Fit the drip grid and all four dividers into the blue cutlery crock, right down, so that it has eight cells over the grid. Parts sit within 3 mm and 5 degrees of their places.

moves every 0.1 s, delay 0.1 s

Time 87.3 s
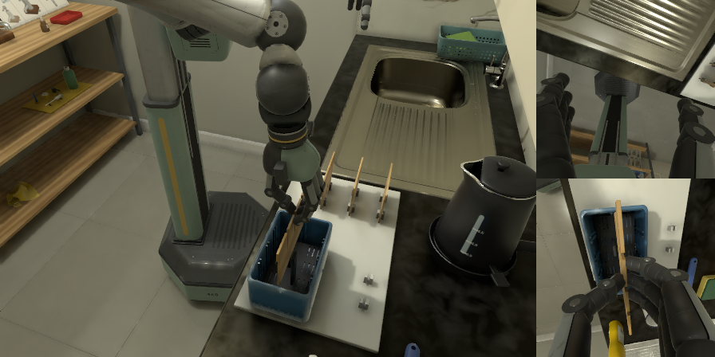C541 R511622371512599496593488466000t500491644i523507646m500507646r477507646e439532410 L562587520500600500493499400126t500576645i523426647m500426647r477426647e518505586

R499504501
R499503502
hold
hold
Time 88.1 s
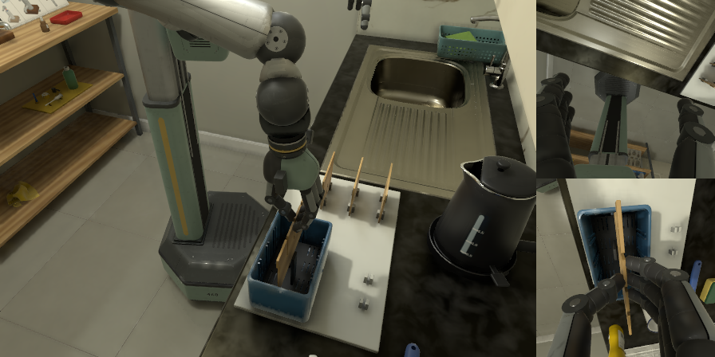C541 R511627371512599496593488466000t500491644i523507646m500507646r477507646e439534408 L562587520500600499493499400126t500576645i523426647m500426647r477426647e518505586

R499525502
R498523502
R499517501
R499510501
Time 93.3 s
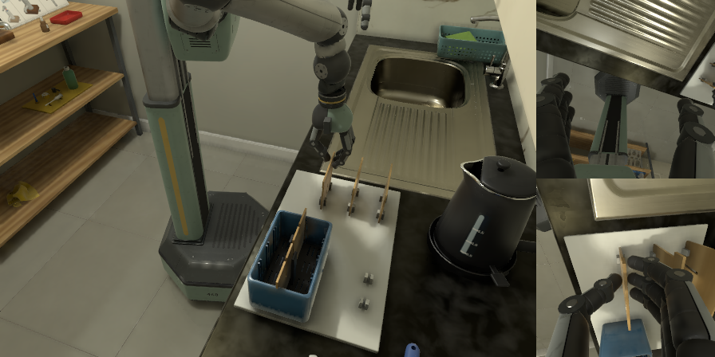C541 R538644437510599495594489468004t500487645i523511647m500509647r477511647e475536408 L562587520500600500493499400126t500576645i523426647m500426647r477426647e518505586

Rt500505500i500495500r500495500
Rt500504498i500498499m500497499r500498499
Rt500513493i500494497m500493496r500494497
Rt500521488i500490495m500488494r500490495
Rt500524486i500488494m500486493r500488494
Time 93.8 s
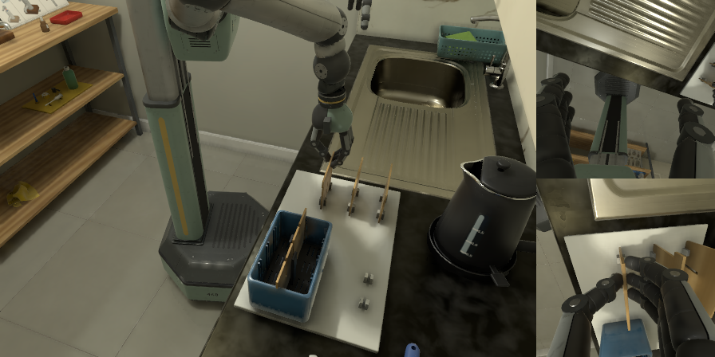C541 R538644437510599495594489468000t500490645i523507647m500507647r477507646e475536408 L562587520500600500493499400126t500576645i523426647m500426647r477426647e518505586

hold
R499497501
R499490501
R499480501
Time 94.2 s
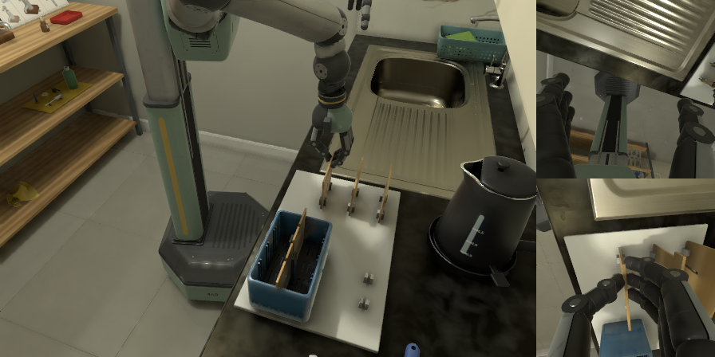C541 R538644437510599495594489468000t500491644i523507646m500507646r477507646e474536408 L562587520500600500493499400126t500576645i523426647m500426647r477426647e518505586

R499466501
R498455501
R495448496500496500500
R491448487499491500500
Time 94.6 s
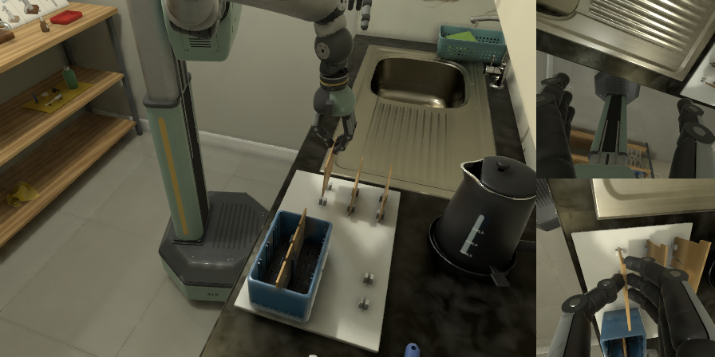C541 R538628437511599496594488468000t500491644i523507646m500507646r477507646e465530409 L562587520500600500493499400126t500576645i523426647m500426647r477426647e518505586

R483462472499483500500
R475478458500474500500e456502499
R470491450500468500500e454488510
R467495446499466500500e461481516
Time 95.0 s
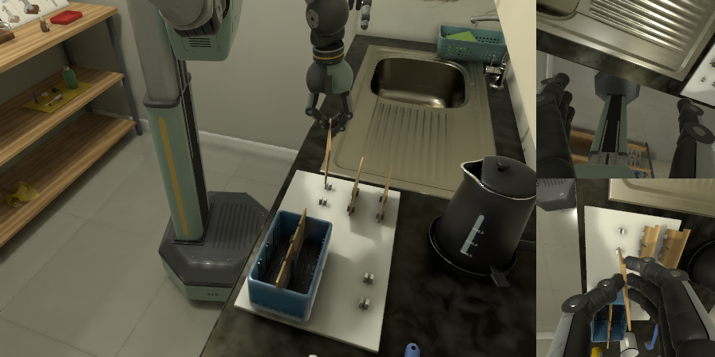C541 R531614426512599499599488492000t500491644i523507646m500507646r477507646e451530409 L562587520500600499493499400126t500576645i523426647m500426647r477426647e518506586

R467496446498466500500e471486514
R469497446498466500500e481494509
R470498444499466500500e492497505
R472498443500467500500e503492505
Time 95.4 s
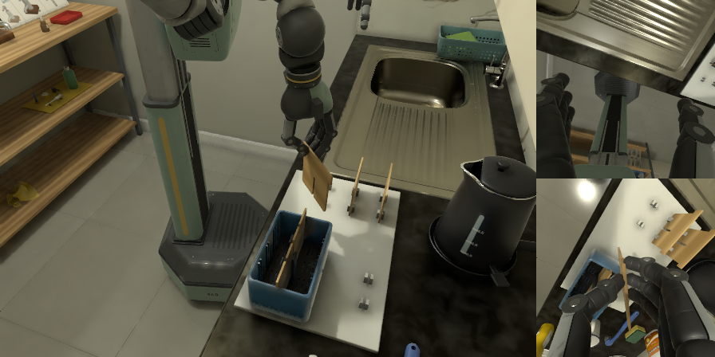C541 R517613402512599504590488542000t500491644i523507646m500507646r477507646e437525415 L562587521500600499493499400126t500576645i523426647m500426647r477426647e518506586

R473498442499467501500
R473498444499467501500
R475497449499470500500
R477498454499473500500
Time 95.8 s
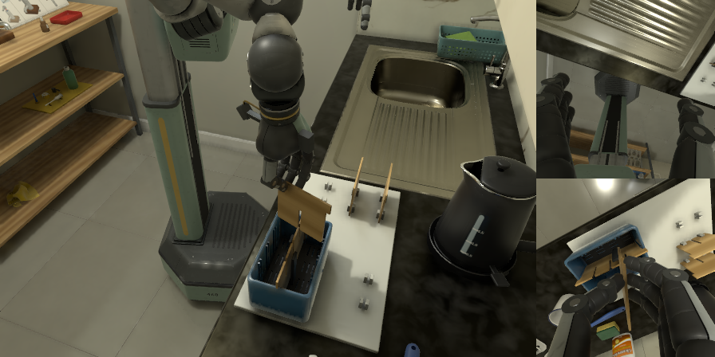C541 R505612376508599510559487579000t500491644i523507646m500507646r477507646e441520417 L562587520500600500493500400126t500576645i523426647m500426647r477426647e518506586

R484503468499481500500
R491509485499490500500
R496507496
R498502500500499500500
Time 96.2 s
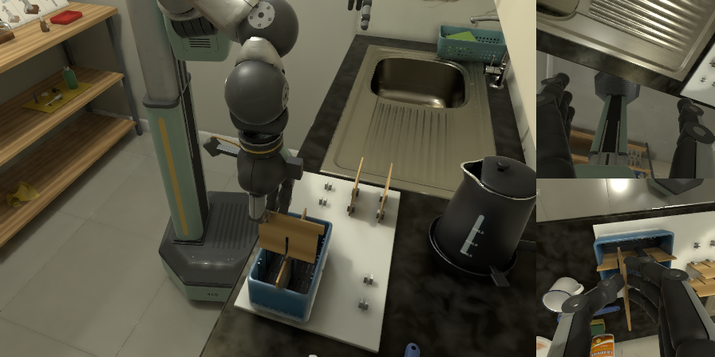C541 R498614361505599511534488593000t500491644i523507646m500507646r477507646e450520415 L562587520500600500493499400126t500576645i523426647m500426647r477426647e518506586

hold
R499498502499500500500
hold
R499499502
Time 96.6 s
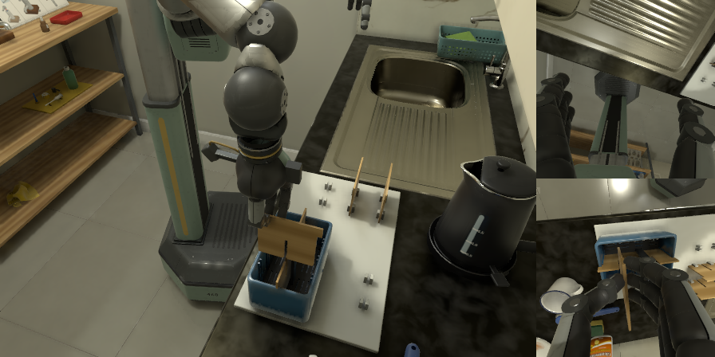C541 R498615361505599511533488593000t500491644i523507646m500507646r477507646e450521415 L562587520500600499493499400126t500576645i523426647m500426647r477426647e518505587

hold
hold
R499500502500500499500
R499502502
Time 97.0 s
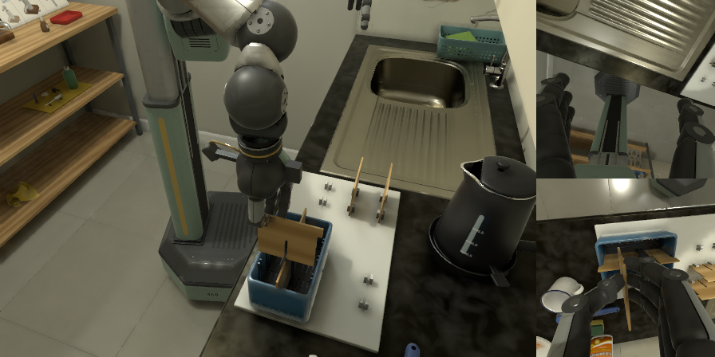C541 R498615361505599511534488593000t500491644i523507646m500507646r477507646e450521415 L562587520500600500493499400126t500576645i523426647m500426647r477426647e518505586

R498504502
R499504501
R499504501t500522488m500485493
R499505501
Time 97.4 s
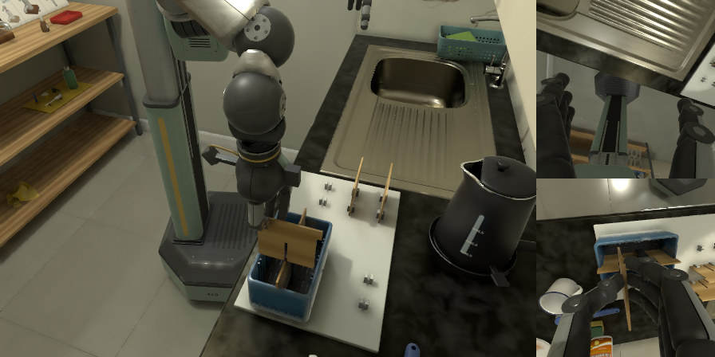C541 R498617361505599511533488593000t500491644i523507646m500507646r477507646e449522414 L562587520500600500493499400126t500576645i523426647m500426647r477426647e518506586

R499505502
R499504502
R499504501
R499504501
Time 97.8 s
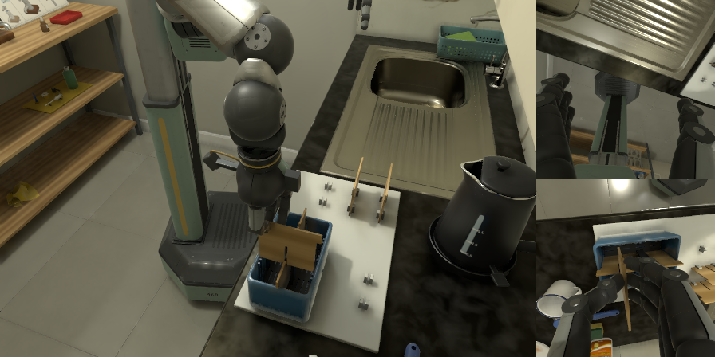C541 R498620361505599511533488593000t500491644i523507646m500507646r477507646e449523414 L562587520500600500493499400126t500576645i523426647m500426647r477426647e518506586

R499503501
hold
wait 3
R499499501
R499501501
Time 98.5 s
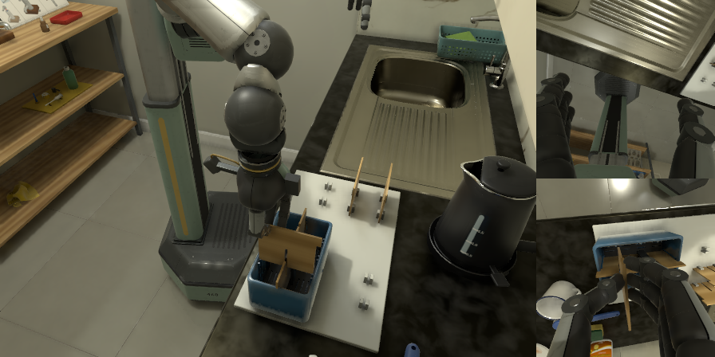C541 R498621361505599511533488593000t500491644i523507646m500507646r477507646e449524413 L562587520500600500493499400126t500576645i523426647m500426647r477426647e518505586

R499504502
R498505502
R498504501
R499504501
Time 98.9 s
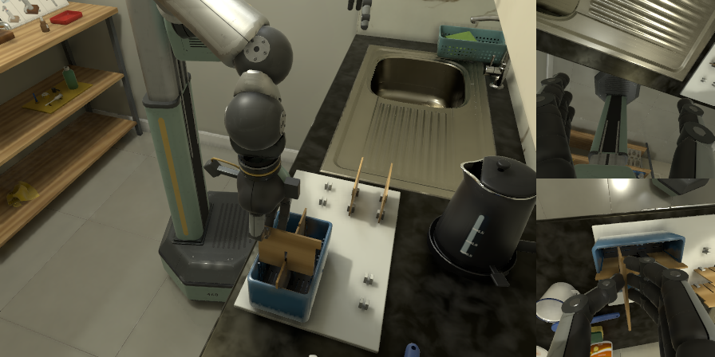C541 R498623361505599511533488593000t500491644i523507646m500507646r477507646e448525412 L562587520500600500493499400126t500576645i523426647m500426647r477426647e518506586

R499504501
R499504502
R499504502
hold
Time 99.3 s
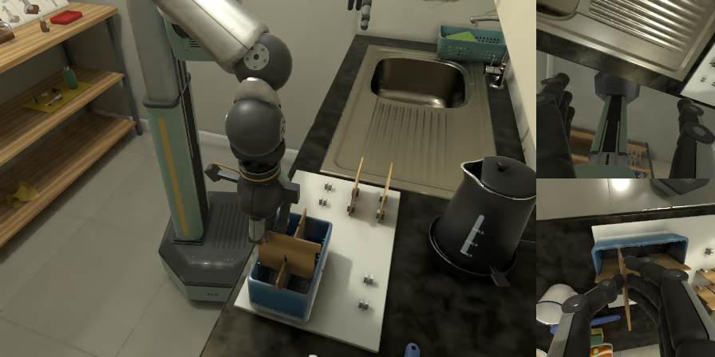C541 R498625361505599511534488593000t500491644i523507646m500507646r477507646e448526412 L562587520500600500493499400126t500576645i523426647m500426647r477426647e518506586

hold
hold
R499504501
R499511501
R499518500
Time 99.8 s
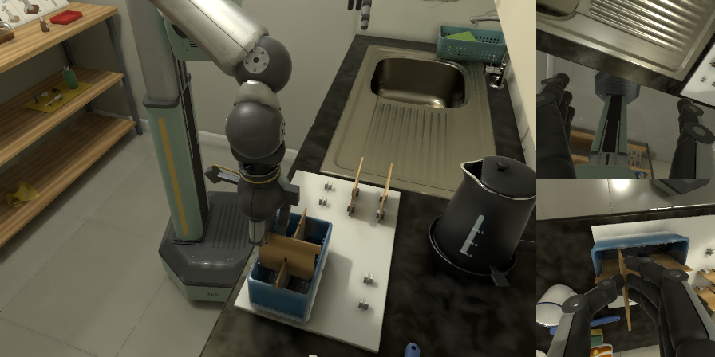C541 R498627361505599511533488593000t500491644i523507646m500507646r477507646e448527411 L562587520500600499493499400126t500576645i523426647m500426647r477426647e518505586

R499522500
R499523501
R499520502
R499515502
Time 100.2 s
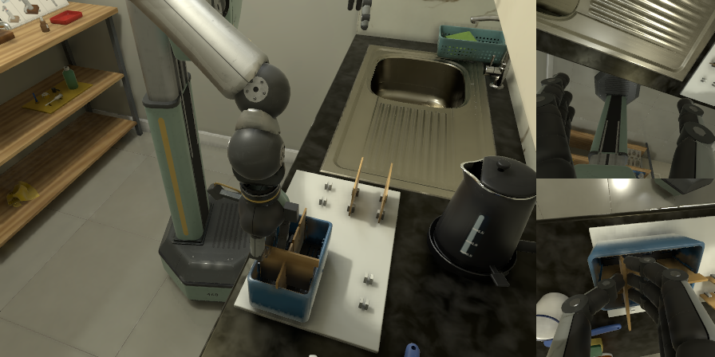C541 R498636361505599511533488593000t500491644i523507646m500507646r477507646e449532408 L562587520500600500493499400126t500576645i523426647m500426647r477426647e518506586

R499509502
hold
R498500501
hold
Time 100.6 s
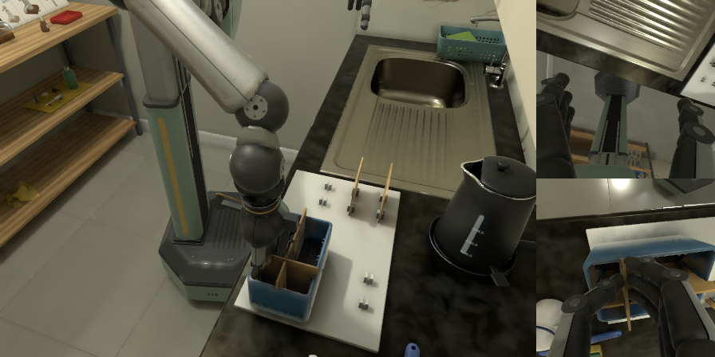C541 R498641361505599511533488593000t500491644i523507646m500507646r477507646e449535407 L562587520500600500493499400126t500576645i523426647m500426647r477426647e518505587

hold
Rt500516492i500491496m500488495r500491496
Rt500506498i500497499m500496499r500497499
Rt500499500i500501500m500501500r500501500
hold
Ri500501500r500501500
Rt500499500m500501500
Rt500497500i500503500m500503500r500503500
Rt500492500i500508500m500509500r500508500
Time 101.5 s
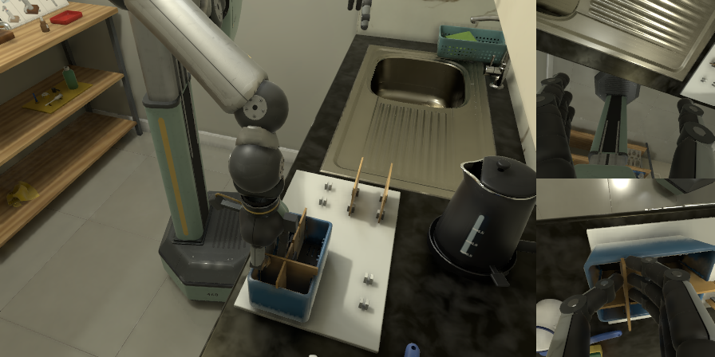C541 R498641361505599511533488593003t500488645i523509646m500509647r477509646e449535407 L562587520500600500493499400126t500576645i523426647m500426647r477426647e518506586

Rt500489500i500510500m500510500r500510500
Rt500493500
hold
hold
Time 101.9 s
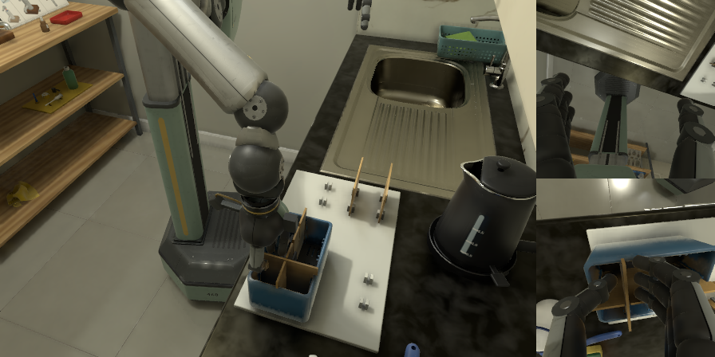C541 R498641361505599511533488593021t500480645i523518646m500518647r477518646e448535407 L562587520500600500493499400126t500576645i523426647m500426647r477426647e518506586

hold
hold
R499491501
R500483502500499500500
R506477509500493500500
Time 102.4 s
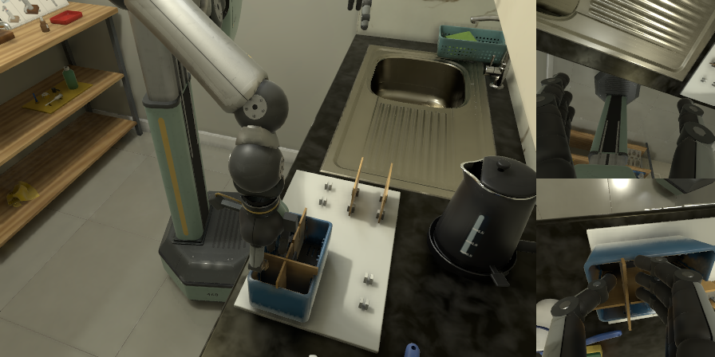C541 R498639361505599511533488594022t500480645i523519646m500519647r477519646e448533408 L562587520500600500493500400126t500576645i523426647m500426647r477426647e518505586

R514475518500486500500
R525482529500477500500
R533493538500470500500
R536499541499467500500
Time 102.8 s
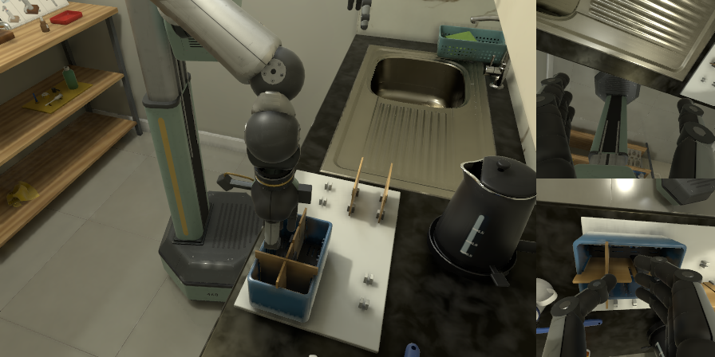C541 R505631368503599512513488598022t500480645i523519646m500519647r477519646e452527410 L562587520500600500493500400126t500576645i523426647m500426647r477426647e518505586

R536499541499467500500e532488509
R536499542500466500500
R536499542500466499500
R536498541500466499500
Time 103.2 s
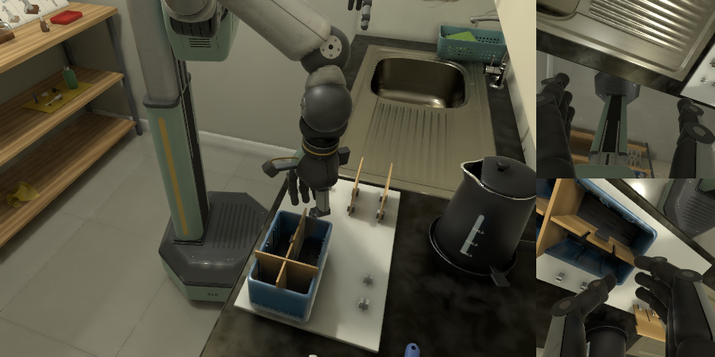C541 R521631386496599510464489592022t500480645i523519646m500519647r477519646e465522414 L562587520500600500493500400126t500576645i523426647m500426647r477426647e518505586

R537498541500466499500
R536499541500467499500e534499512
R535500541499468500500e531507506
R530504535499472500500e527513501
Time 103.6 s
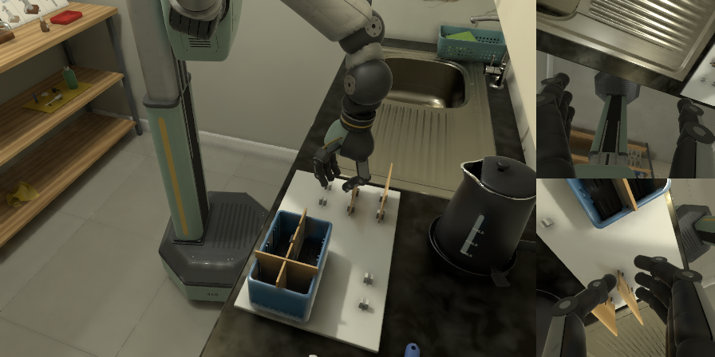C541 R538631403492599507422489562022t500480645i523519646m500519647r477519646e480519420 L562587520500600500493500400126t500576645i523426647m500426647r477426647e518505586

R524510527500478499500e524515498
R513514516501487499500e515517494
R503514506e508514493
R498509501
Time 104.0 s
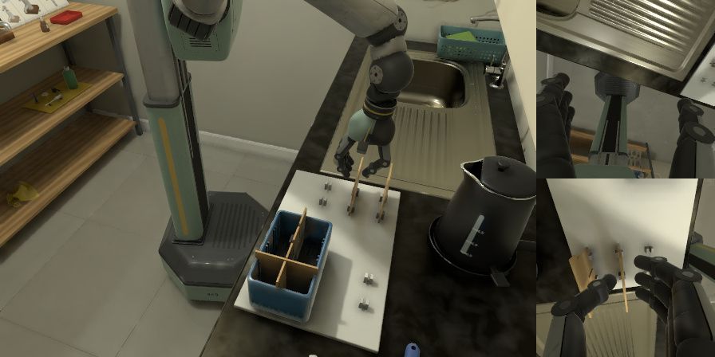C541 R549636415490599503406489533022t500480645i523519646m500519647r477519646e489524420 L562587520500600499493499400126t500576645i523426647m500426647r477426647e518505586

hold
R499499501
hold
R499500501t500501500i500499500m500498500r500499500
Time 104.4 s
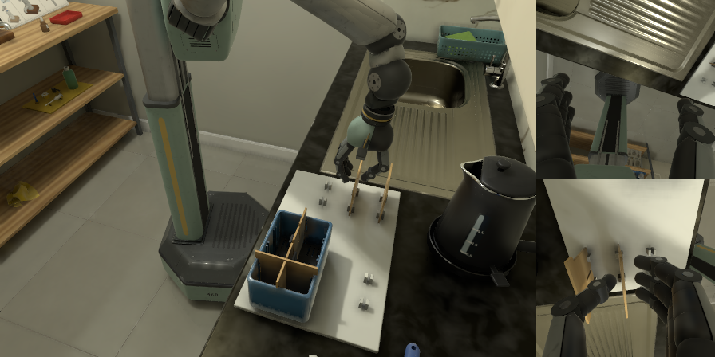C541 R548638415490599503406490533022t500480645i523519646m500519647r477519646e489526419 L562587520500600500493500400126t500576645i523426647m500426647r477426647e518505586

R499504500t500504500i500495500m500494500r500495500
R500510500
R500512501499500501500t500504500i500495500m500494500r500495500
R499511501t500504500i500495500m500494500r500495500
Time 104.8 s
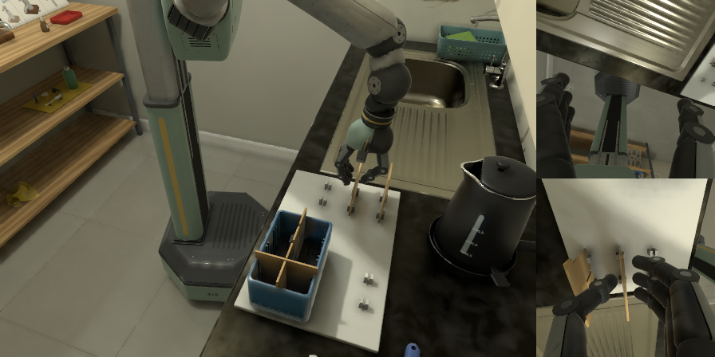C541 R549642414490599503406489533014t500482645i523515646m500514647r477515647e492528418 L562587520500600500493499400126t500576645i523426647m500426647r477426647e518505586

R499506501t500504500i500495500m500494500r500495500
R499501501500500499500t500504500i500495500m500494499r500495500
Rt500504500i500495500m500494499r500495500
Rt500504500i500495500r500495500
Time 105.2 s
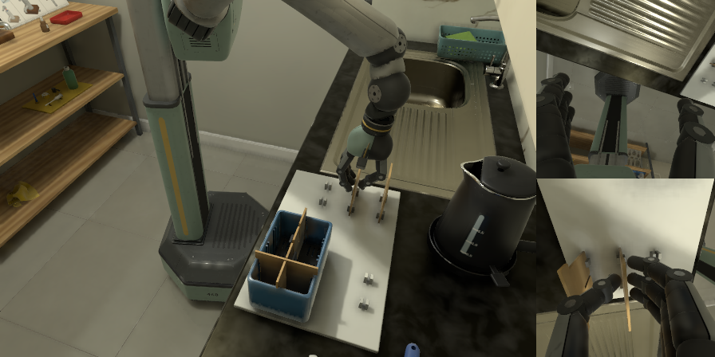C541 R549644415490599503406489533004t500487645i523510647m500508647r477510647e492529418 L562587520500600500493499400126t500576645i523426647m500426647r477426647e518505586

Rt500502500i500495500m500499500r500495500
Rt500504498i500498499m500498499r500498499
Rt500513494i500495497m500493497r500495497
Rt500522488i500490494m500488494r500490494
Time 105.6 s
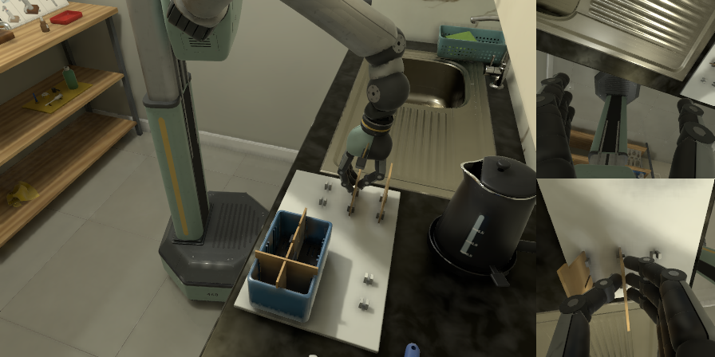C541 R549644414490599503406489533001t500488645i523507647m500507647r477506647e492529418 L562587520500600499493499400126t500576645i523426647m500426647r477426647e518505586

Rt500523487i500489494m500487493r500489494
Ri500489495m500486494r500488495
R499497501r500489495
R499491501
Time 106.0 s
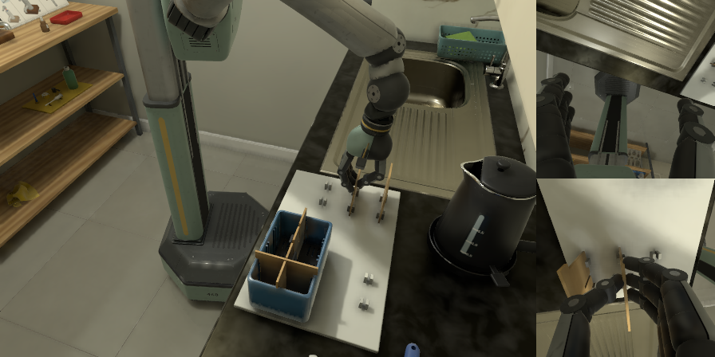C541 R549644414490599503406489533000t500490644i523506646m500506646r477506646e492529418 L562587520500600500493499400126t500576645i523426647m500426647r477426647e518505586

R499482501
R499469502
R498458502
R496450499500502500500
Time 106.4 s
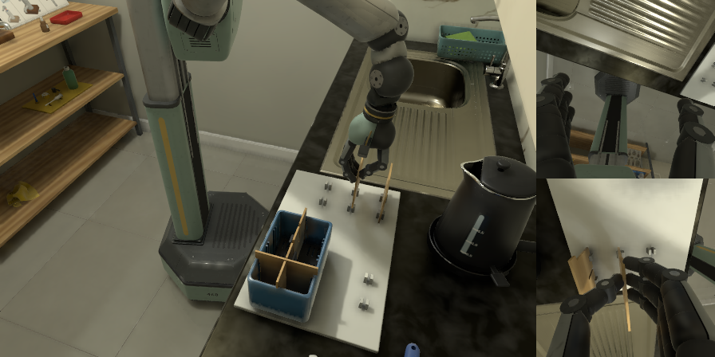C541 R549634414490599503406490533000t500490644i523506646m500506646r477506646e490525419 L562587520500600500493500400126t500576645i523426647m500426647r477426647e518505586

R491449494500507500500e483488502
R480460484501517501500e475499491
R469473473501527501500e469501489
R462486467501532501500e466504488
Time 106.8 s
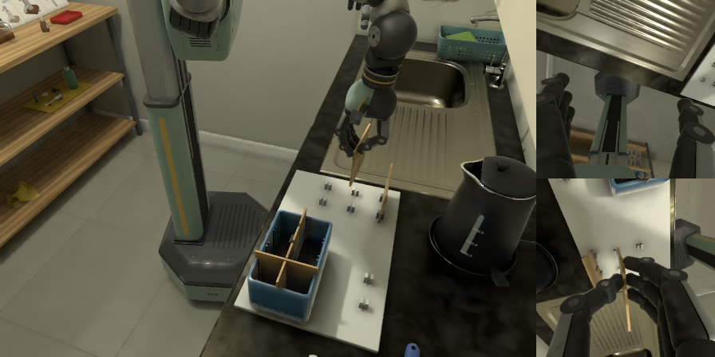C541 R541615407491599506417490555000t500490644i523506646m500506646r477506646e475520418 L562587520500600499493499400126t500576645i523426647m500426647r477426647e518505586

R460494467501534501500e466506488
R461498469501534501500e468503493
R462497469500535500500e469501496
R463497469500535500500e471504496
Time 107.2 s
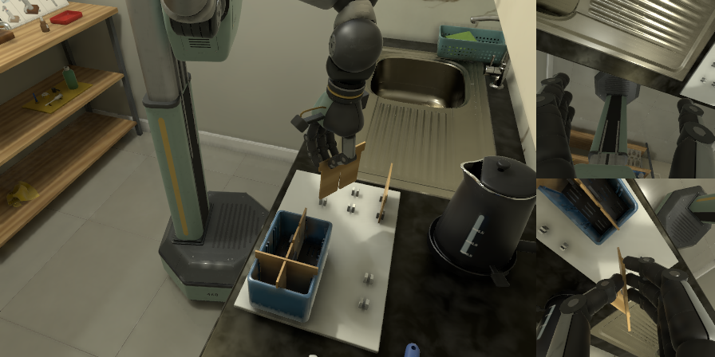C541 R526613395495599511449488585000t500490644i523506646m500506646r477506646e463521415 L562587520500600500493500400126t500576645i523426647m500426647r477426647e518506586

R464497469500534501500e476501499
R466497470500534501500e480502499
R468497470500534501500e479506497
R471498474500530500500t500521489m500486493e483506498
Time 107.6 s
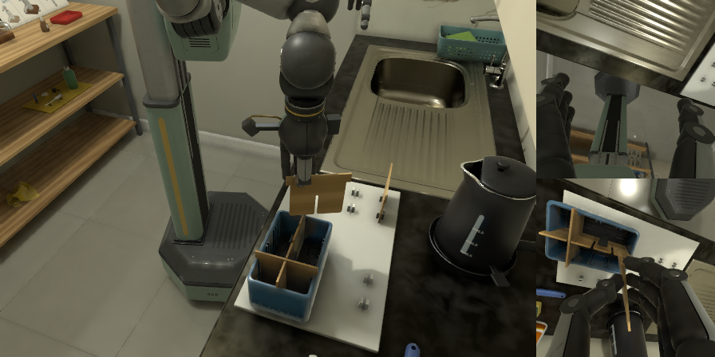C541 R511612381501599512500488599000t500490644i523506646m500506646r477506646e450522414 L562587520500600499493499400126t500576645i523426647m500426647r477426647e518505586

R475498478499526500500e488500502
R483503486499518501500e495500501
R491508494500509501500
R497507498500503500500
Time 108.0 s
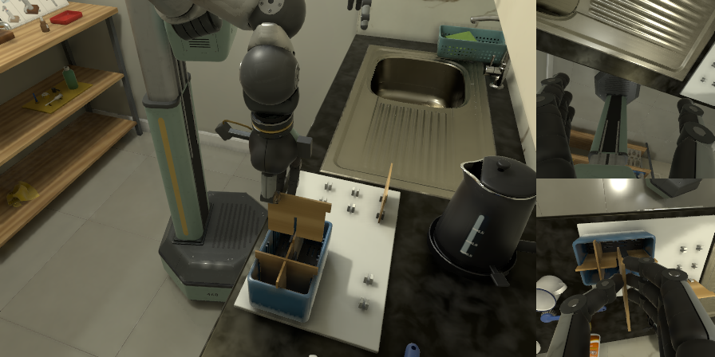C541 R502614372505599512533487593000t500490644i523506646m500506646r477506646e443524414 L562587520500600499493499400126t500576645i523426647m500426647r477426647e518506586

R499502500
hold
hold
hold
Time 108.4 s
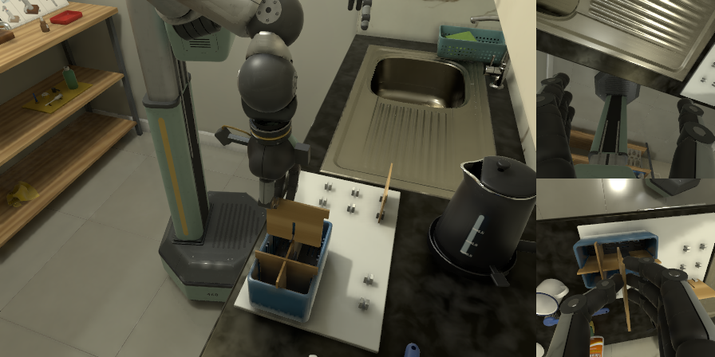C541 R502615372505599511534487593000t500490644i523506646m500506646r477506646e443524413 L562587520500600500493500400126t500576645i523426647m500426647r477426647e518506586

hold
hold
R499500502
R499502502
R499504502
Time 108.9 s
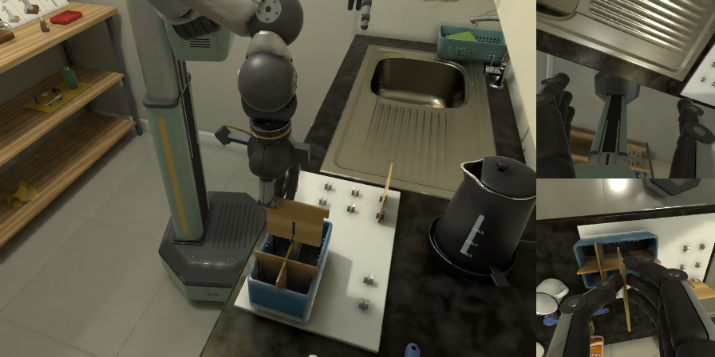C541 R502615372505599511534488593000t500490644i523506646m500506646r477506646e442525413 L562587520500600500493499400126t500576645i523426647m500426647r477426647e518506586

R499504502
R499504501m500485492
R498504501
R498504501
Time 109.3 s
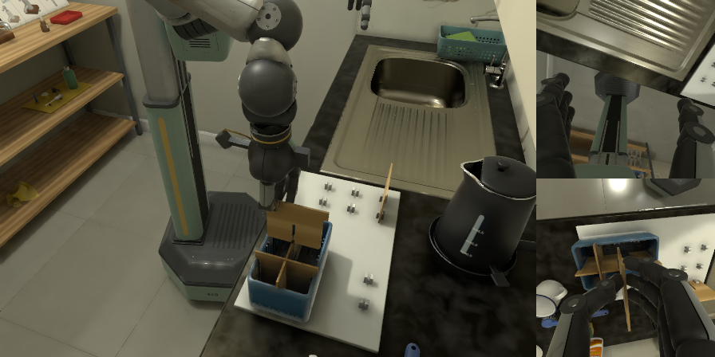C541 R502618372505599511534488593000t500490644i523506646m500505646r477506646e442526413 L562587520500600500493499400126t500576645i523426647m500426647r477426647e518506586

R499505502
R499505502
R499504501
R499504501
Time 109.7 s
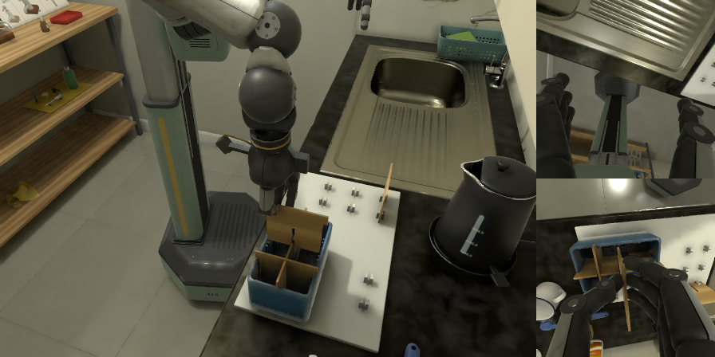C541 R502620372505599511534488593000t500490644i523506646m500505646r477506646e442527412 L562587520500600500493499400126t500576645i523426647m500426647r477426647e518506586

hold
hold
hold
R499500501
R499502501
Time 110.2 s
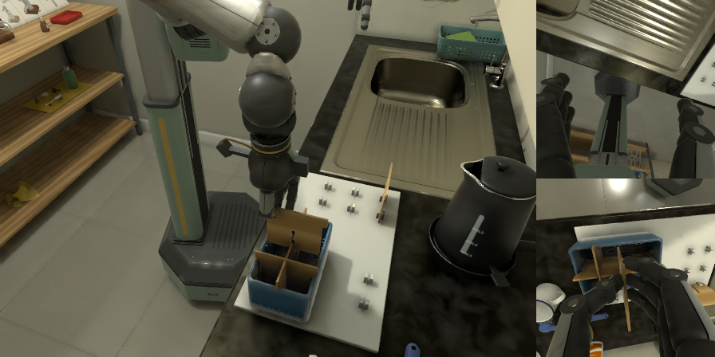C541 R502621372505599511534488593000t500490644i523506646m500505646r477506646e442528412 L562587520500600500493499400126t500576645i523426647m500426647r477426647e518506586

R499504501
R499505501
R498505501
R498504501
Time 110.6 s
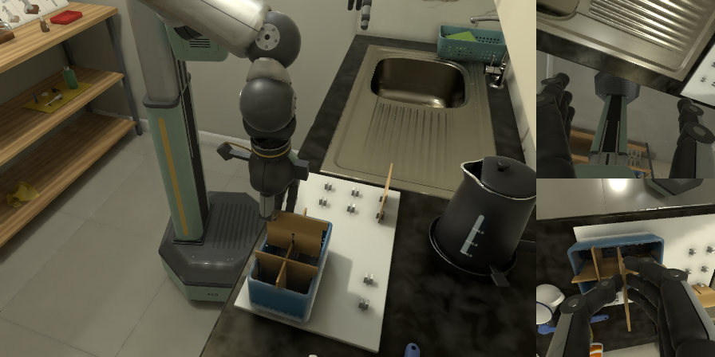C541 R502623372505599511534488593000t500490644i523506646m500505646r477506646e442529411 L562587520500600500493499400126t500576645i523426647m500426647r477426647e518506586

R499504501
R499504501
R499503501i500490496
hold
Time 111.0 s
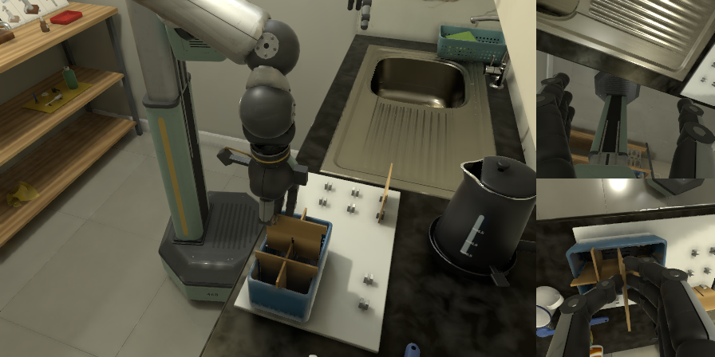C541 R502626372505599511534488593000t500490644i523506646m500505646r477506646e442530410 L562587520500600500493499400126t500576645i523426647m500426647r477426647e518506586

hold
R499499501
R499504502
R499511502
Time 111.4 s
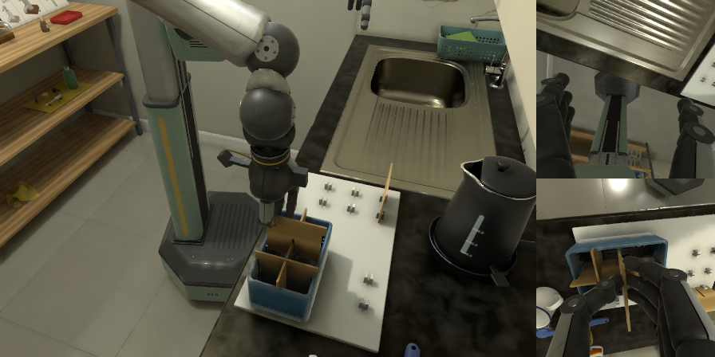C541 R502626372505599511534488593000t500490644i523506646m500505646r477506646e442530410 L562587520500600499493499400126t500576645i523426647m500426647r477426647e518506586

R499517502
R499521501
R499523501
R498521501499500500500
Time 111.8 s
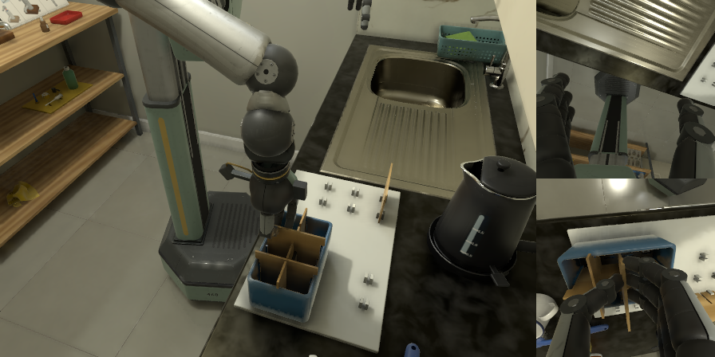C541 R502635372505599511534488593000t500490644i523506646m500505646r477506646e442534408 L562587520500600500493499400126t500576645i523426647m500426647r477426647e518506586

R499515502
R499508502
R499503501
hold
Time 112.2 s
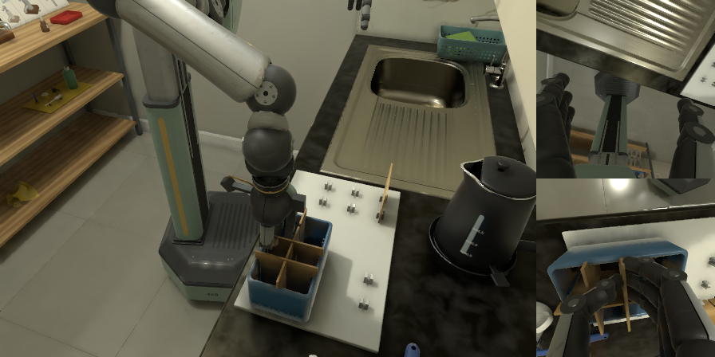C541 R502641372505599511534488593000t500490644i523506646m500505646r477506646e443537406 L562587520500600500493499400126t500576645i523426647m500426647r477426647e518506586

R499499501
hold
Rt500516492i500493497m500488494r500492496
Rt500506498i500497499m500496498r500497499
Rt500499500i500501500m500501500r500501500
hold
Rt500499500i500501500r500501500
Ri500501500m500501500
Rt500497500i500503500m500503500r500503500
Rt500492500i500508500m500509500r500508500
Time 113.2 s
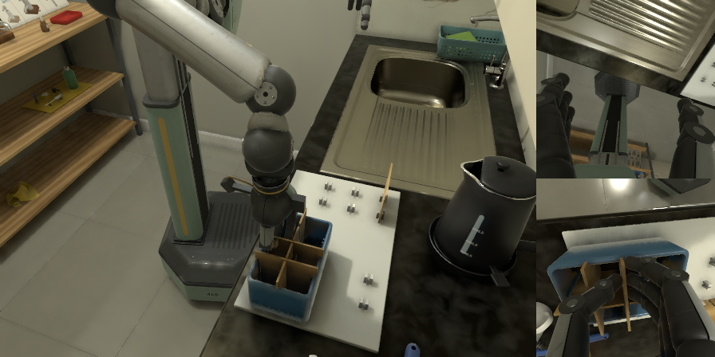C541 R502641372505599511534488593003t500488644i523508646m500508647r477508646e443538406 L562587520500600500493499400126t500576645i523426647m500426647r477426647e518506586

Rt500489500i500510500m500511500r500510500
Rt500492500
Rt500497500i500505500m500505500r500505500
hold
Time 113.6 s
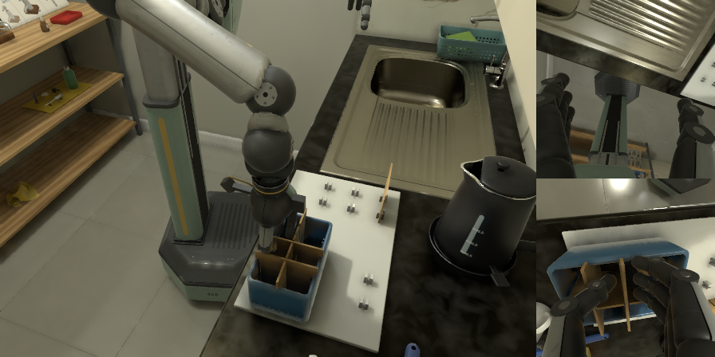C541 R502641372505599511534488593022t500479644i523517646m500518647r477517646e443538406 L562587520500600500493499400126t500576645i523426647m500426647r477426647e518506586

hold
hold
R499491501
R500483502500499500500
R508476506500493500500
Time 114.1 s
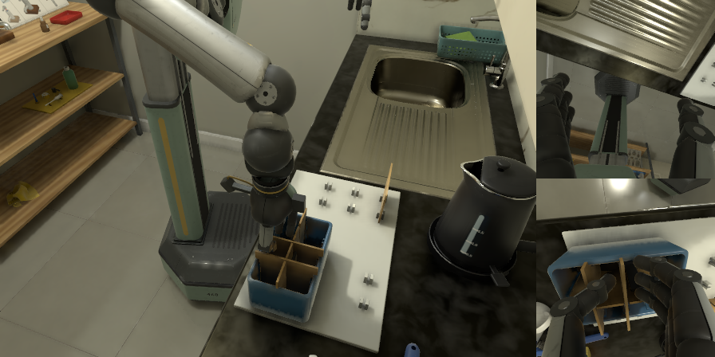C541 R502639372505599511533488593022t500479644i523518646m500519647r477519646e442536407 L562587520500600500493500400126t500576645i523426647m500426647r477426647e518506586

R517475512500486500500
R531483520499477500500
R542494526499470500500
R546499529500467500500
